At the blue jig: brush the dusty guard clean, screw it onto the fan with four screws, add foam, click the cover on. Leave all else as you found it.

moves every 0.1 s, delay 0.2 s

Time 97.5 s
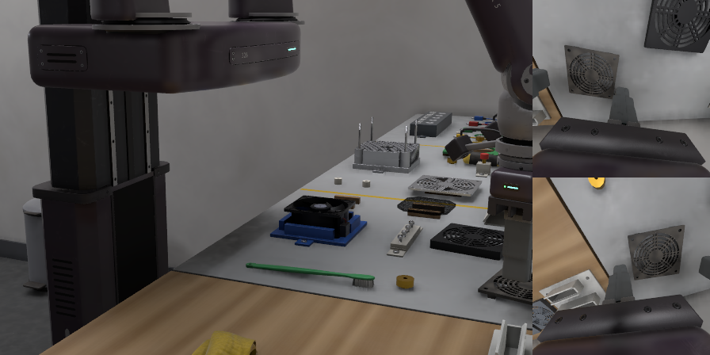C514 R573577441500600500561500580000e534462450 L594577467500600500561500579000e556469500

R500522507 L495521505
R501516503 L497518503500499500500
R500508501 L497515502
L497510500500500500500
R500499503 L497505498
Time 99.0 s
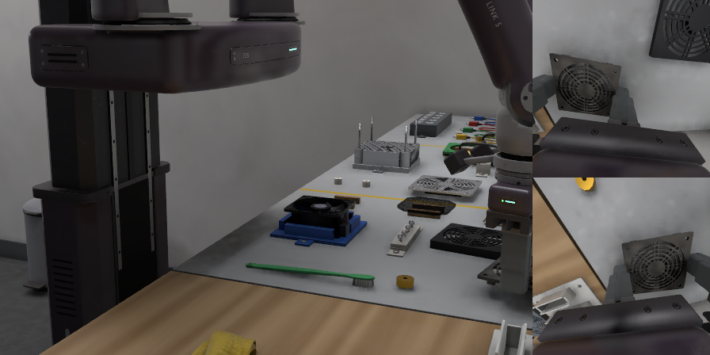C514 R573577444499600499560501580000e534460452 L590579468501600501560499580000e554467500

R497458509 L491459503
R494462517501498500500 L487463512499498501500
R491468526501497499500 L482469522499497501500
R488477535502496499500 L479478532499496501500
R487486541502494499500 L477487538499494501500
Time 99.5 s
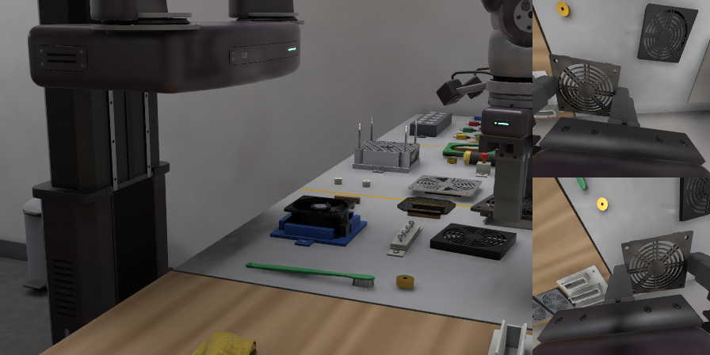C514 R570557448499600498559502581000e527443457 L586559473501600501559499581000e550446505

R487492543501494499500 L477493541499494502500
R487494544501494499500 L477494541500494502500
R486494544501494499500 L477495541500494501500
R486494544502494499500 L476495541500494501500
R486494544502494498500 L476495541500494501500
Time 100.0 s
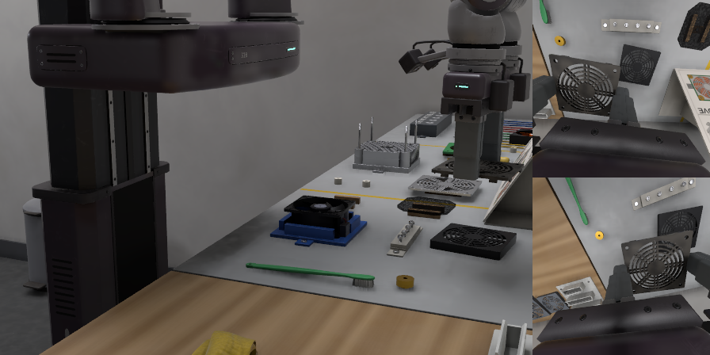C514 R562552469499600499550502587000e523436469 L576553494501600500550499587000e547433516

R486494544502494498500 L476495541500494501500
R486494544501494498500 L477495541500494502500
R488495541501494499500 L478495538500495502500
R493496527502496499500 L485497523500497501500
hold
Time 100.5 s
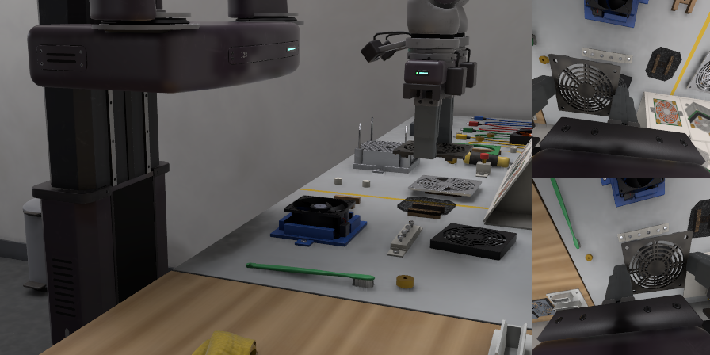C514 R553549490499600498540502591000e518433482 L564551517501600500540500592000e544426528

L497499498
hold
hold
R501498504
hold
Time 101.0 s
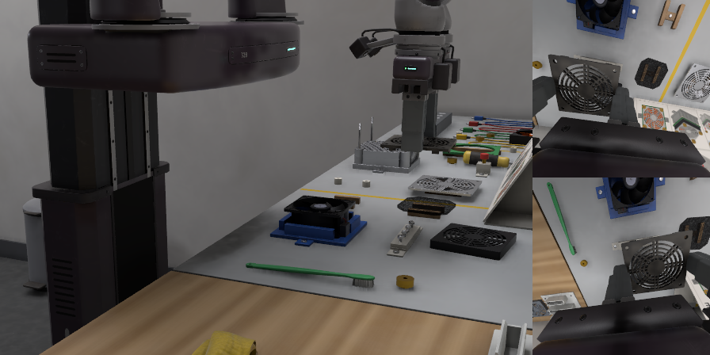C514 R552549494499600499538502592000e517433483 L562551521501600501538499592000e544426529

B494504500
B485512500
B474520499
B464527499
B457533499
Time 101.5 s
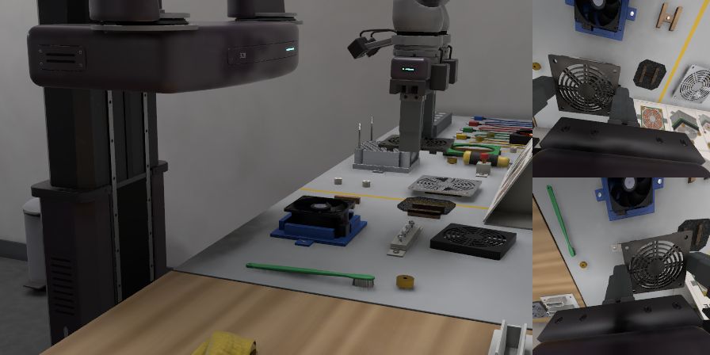C514 R550549497498600500538501592000e513433490 L560551524500600501538499592000e540425536

B452537499
B450538499
B450538499
B454536499
B460531499
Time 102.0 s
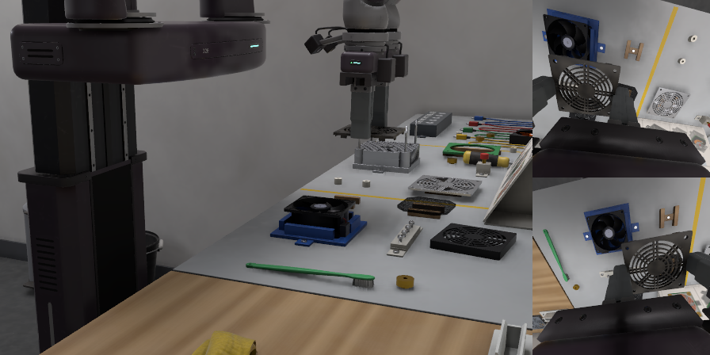C514 R534549525499600499539502592000e497433517 L544551552501600501539499592000e524426563

B467525500
B476518500
B487510500
hold
hold
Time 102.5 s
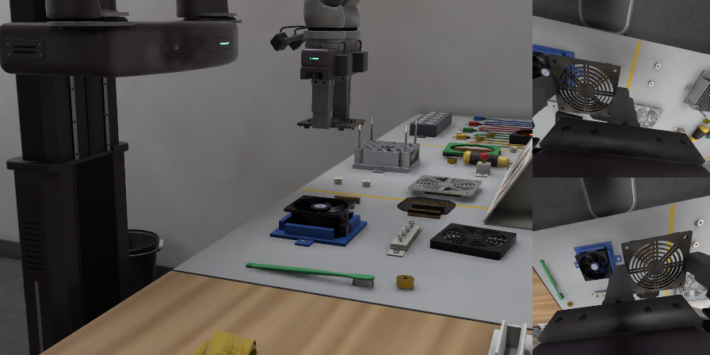C514 R522549545499600499539502592000e488433534 L532551572501600500539499592000e515426580

hold
hold
hold
hold
hold
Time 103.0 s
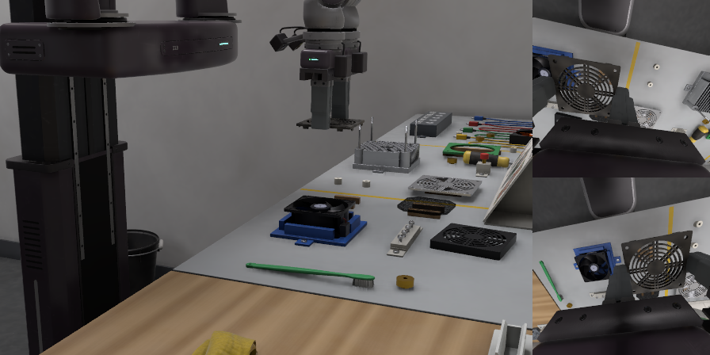C514 R523549544498600499539501592000e488433534 L533551571500600501539499592000e515426580

hold
hold
hold
hold
R502501503 L499501497
